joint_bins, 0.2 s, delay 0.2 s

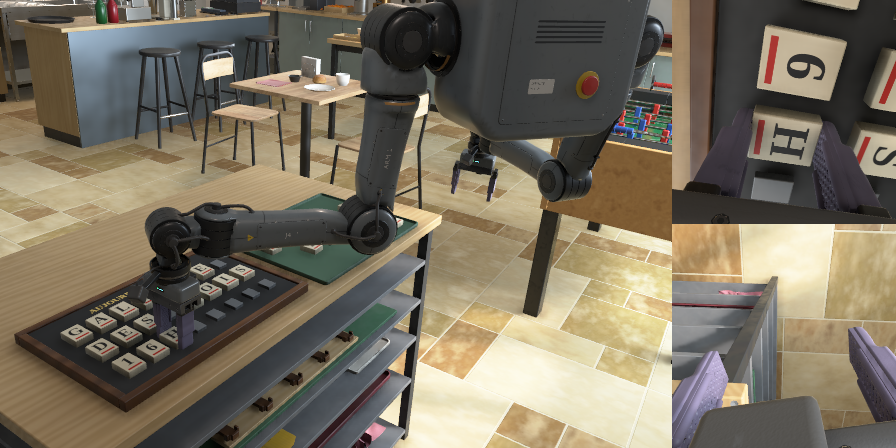R joints 11 1 0 89 10 -96 32, 509 -265 58, 7 0 -100, -67 -74 -5, 94. L joints -1 0 86 98 8 -98 -148, 51 642 32, 0 1 -100, 81 58 1, 45. Torso joints 558. Base. Camera -928 718 688, 85 -33 -41, -34 -94 5

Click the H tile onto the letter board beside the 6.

128 128 128 128 128 128 128 255 128 127 128 128 128 129 128 171 128 128 128 128
